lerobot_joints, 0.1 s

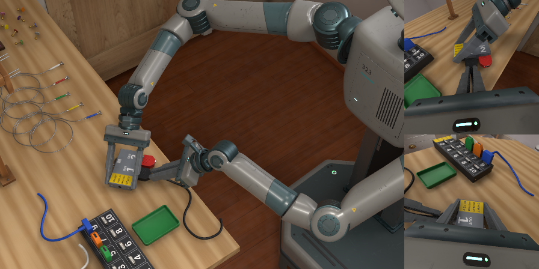R joints 68 62 -82 85 -80 34 -27, 750 -387 20, 56 45 -69, 62 -78 0, 70. L joints 53 -11 -68 77 -155 57 27, 656 -342 24, 50 -61 -61, -78 -63 0, 9. Torso joints 596. Camera 1209 586 1614, -38 -48 -79, -78 63 -1
{"right_j1.pos": 68.2, "right_j2.pos": 61.6, "right_j3.pos": -81.9, "right_j4.pos": 84.7, "right_j5.pos": -79.8, "right_j6.pos": 34.3, "right_j7.pos": -27.1, "right_grip.pos": 54, "left_j1.pos": 53.1, "left_j2.pos": -10.7, "left_j3.pos": -67.9, "left_j4.pos": 76.5, "left_j5.pos": -155.4, "left_j6.pos": 56.6, "left_j7.pos": 26.7, "left_grip.pos": 7, "t1.pos": 595.6}

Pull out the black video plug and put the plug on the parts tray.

{"right_j1.pos": 68.2, "right_j2.pos": 61.6, "right_j3.pos": -82.0, "right_j4.pos": 84.7, "right_j5.pos": -80.1, "right_j6.pos": 34.3, "right_j7.pos": -26.5, "right_grip.pos": 47, "left_j1.pos": 53.2, "left_j2.pos": -10.8, "left_j3.pos": -67.9, "left_j4.pos": 76.5, "left_j5.pos": -155.2, "left_j6.pos": 56.6, "left_j7.pos": 26.5, "left_grip.pos": 0, "t1.pos": 595.5}
